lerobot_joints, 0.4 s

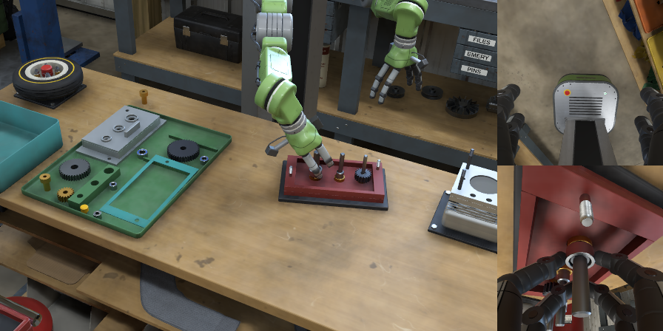R joints 34 37 31 28 160 134 -64, 591 -398 59, 12 49 -86, -97 24 1, 26, tips 18 -21 147, 18 22 147, -18 5 146, -18 -6 146. L joints -26 -38 83 65 126 140 -118, 386 46 31, 0 0 -100, 0 -100 0, 126, tips 18 74 147, 18 -74 147, -18 -74 147, -18 74 147. Torso joints 677. Base. Camera 1540 -1240 984, -67 45 -60, 54 84 2
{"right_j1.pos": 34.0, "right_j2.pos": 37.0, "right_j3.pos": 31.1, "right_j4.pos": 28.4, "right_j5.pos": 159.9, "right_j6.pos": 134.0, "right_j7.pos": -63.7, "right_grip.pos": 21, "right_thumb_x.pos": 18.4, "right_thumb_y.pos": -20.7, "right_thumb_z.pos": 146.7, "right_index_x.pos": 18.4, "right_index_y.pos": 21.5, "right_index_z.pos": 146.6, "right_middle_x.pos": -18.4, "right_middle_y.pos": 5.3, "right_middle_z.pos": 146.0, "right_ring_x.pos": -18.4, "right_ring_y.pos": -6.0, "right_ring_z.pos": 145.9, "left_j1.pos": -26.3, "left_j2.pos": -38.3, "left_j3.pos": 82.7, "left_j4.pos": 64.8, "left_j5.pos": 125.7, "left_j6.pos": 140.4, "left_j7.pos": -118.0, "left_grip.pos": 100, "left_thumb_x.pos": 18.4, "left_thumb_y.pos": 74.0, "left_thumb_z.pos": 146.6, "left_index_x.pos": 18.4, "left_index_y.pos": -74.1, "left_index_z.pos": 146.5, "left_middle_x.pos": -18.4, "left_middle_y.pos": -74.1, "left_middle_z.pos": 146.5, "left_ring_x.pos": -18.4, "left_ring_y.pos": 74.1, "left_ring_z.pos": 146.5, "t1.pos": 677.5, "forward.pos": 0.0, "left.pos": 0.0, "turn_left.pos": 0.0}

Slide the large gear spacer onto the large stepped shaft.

{"right_j1.pos": 34.0, "right_j2.pos": 37.1, "right_j3.pos": 30.9, "right_j4.pos": 28.4, "right_j5.pos": 160.0, "right_j6.pos": 133.8, "right_j7.pos": -63.6, "right_grip.pos": 25, "right_thumb_x.pos": 18.4, "right_thumb_y.pos": -23.5, "right_thumb_z.pos": 146.2, "right_index_x.pos": 18.4, "right_index_y.pos": 24.8, "right_index_z.pos": 146.8, "right_middle_x.pos": -18.4, "right_middle_y.pos": 8.5, "right_middle_z.pos": 146.0, "right_ring_x.pos": -18.4, "right_ring_y.pos": -9.2, "right_ring_z.pos": 145.9, "left_j1.pos": -26.3, "left_j2.pos": -38.3, "left_j3.pos": 82.7, "left_j4.pos": 64.8, "left_j5.pos": 125.7, "left_j6.pos": 140.5, "left_j7.pos": -118.0, "left_grip.pos": 100, "left_thumb_x.pos": 18.4, "left_thumb_y.pos": 74.0, "left_thumb_z.pos": 146.6, "left_index_x.pos": 18.4, "left_index_y.pos": -74.1, "left_index_z.pos": 146.5, "left_middle_x.pos": -18.4, "left_middle_y.pos": -74.1, "left_middle_z.pos": 146.5, "left_ring_x.pos": -18.4, "left_ring_y.pos": 74.1, "left_ring_z.pos": 146.5, "t1.pos": 677.5, "forward.pos": 0.0, "left.pos": 0.1, "turn_left.pos": 0.0}
